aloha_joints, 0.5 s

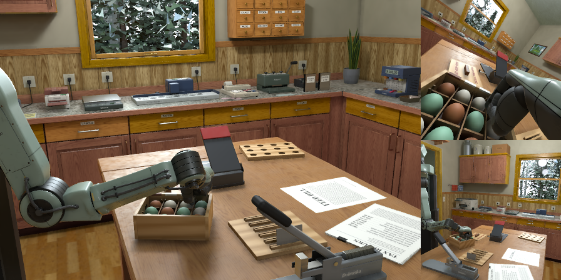R joints -42 12 96 55 -90 -61, 305 460 67, -23 25 -94, -38 87 32, 0, tips 27 53 97, 23 58 149, 8 52 90, -13 48 80. Torso joints 708. Base. Camera 1026 -402 574, -58 77 -27, 80 60 -2
[-0.727, 0.211, 1.671, 0.952, -1.579, -1.068, 0.00, 0.027, 0.053, 0.097, 0.023, 0.058, 0.149, 0.008, 0.052, 0.090, -0.013, 0.048, 0.080, 0.708, 0.000, 0.000, 0.000]

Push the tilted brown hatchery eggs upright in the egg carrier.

[-0.727, 0.212, 1.682, 0.952, -1.586, -1.059, 0.00, 0.028, 0.054, 0.098, 0.023, 0.058, 0.149, 0.008, 0.052, 0.090, -0.014, 0.048, 0.080, 0.708, 0.000, 0.000, 0.000]
